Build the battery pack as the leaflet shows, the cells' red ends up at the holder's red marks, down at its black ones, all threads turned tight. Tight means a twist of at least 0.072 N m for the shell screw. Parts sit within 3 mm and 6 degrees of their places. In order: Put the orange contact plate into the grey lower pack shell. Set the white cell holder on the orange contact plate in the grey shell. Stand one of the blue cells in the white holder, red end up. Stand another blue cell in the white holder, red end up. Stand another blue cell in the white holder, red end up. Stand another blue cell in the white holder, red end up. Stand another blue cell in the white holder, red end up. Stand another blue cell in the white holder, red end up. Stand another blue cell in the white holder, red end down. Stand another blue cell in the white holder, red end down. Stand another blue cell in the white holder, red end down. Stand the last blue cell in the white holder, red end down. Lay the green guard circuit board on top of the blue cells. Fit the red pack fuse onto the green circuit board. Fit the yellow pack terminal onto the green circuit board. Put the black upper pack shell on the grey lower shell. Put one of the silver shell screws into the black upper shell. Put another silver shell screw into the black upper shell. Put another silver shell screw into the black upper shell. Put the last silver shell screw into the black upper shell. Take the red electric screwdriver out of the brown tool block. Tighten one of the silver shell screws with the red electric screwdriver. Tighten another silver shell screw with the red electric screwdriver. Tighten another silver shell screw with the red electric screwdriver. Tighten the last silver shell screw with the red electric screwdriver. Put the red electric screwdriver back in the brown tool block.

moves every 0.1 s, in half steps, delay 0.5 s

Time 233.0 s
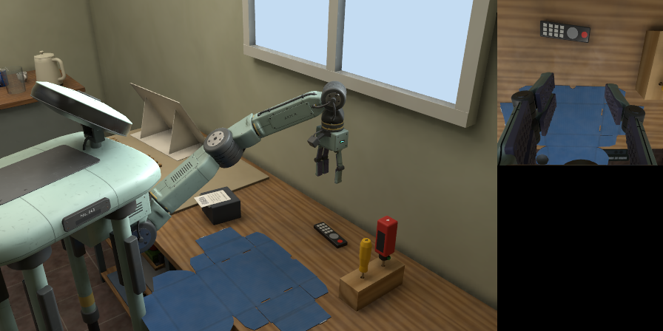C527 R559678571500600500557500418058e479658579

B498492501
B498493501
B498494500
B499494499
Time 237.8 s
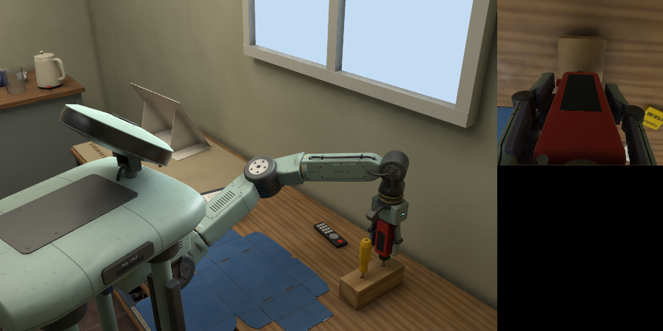C527 R593712526500600500560500420056e508670553

hold
hold
hold
R500472500
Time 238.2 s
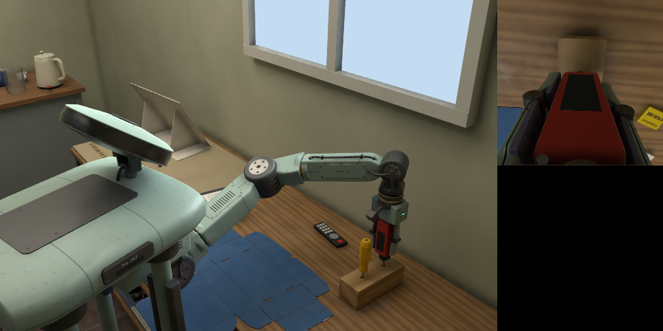C527 R593712526500600500560500420043e508670553

R500442500
R500406498
R496384501e506456449
R483378515500500500500e495450454
R465386532e481452474
R441416554e460468522
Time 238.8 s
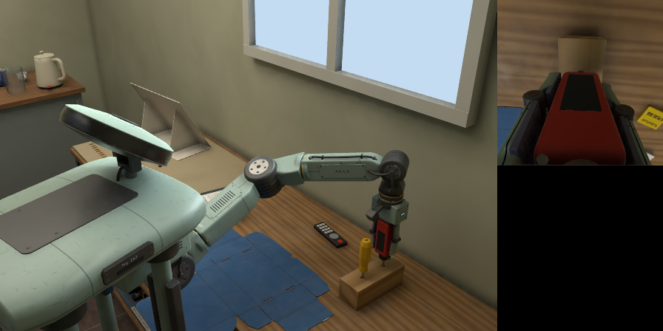C527 R593710526500600500560500420042e509669553

R422444573e438480565
R410474587500502500500
R405490588
R404498586e408498579
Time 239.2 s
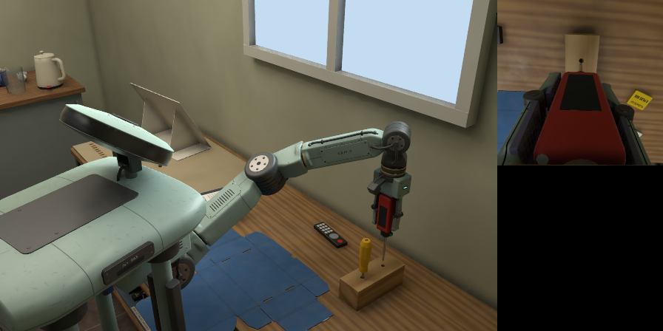C527 R591688527500600500560500420042e509661544

R405500588e406498569
R405498588e406500559
R403500590500502502500e404500551
R405500588e405502540
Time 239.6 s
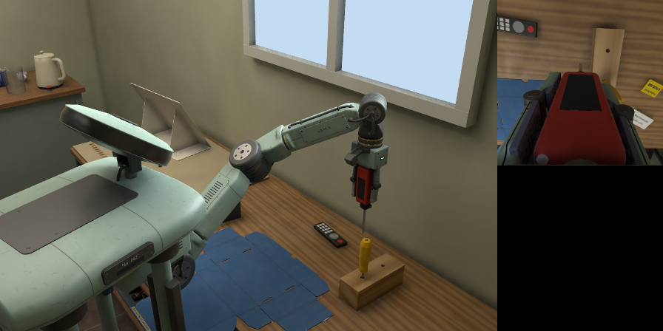C527 R577676541501600500560500420042e497656555

R405500588e405500532
R403500588e405500526
R406500586500502502500e409500517
R406500586e414500511
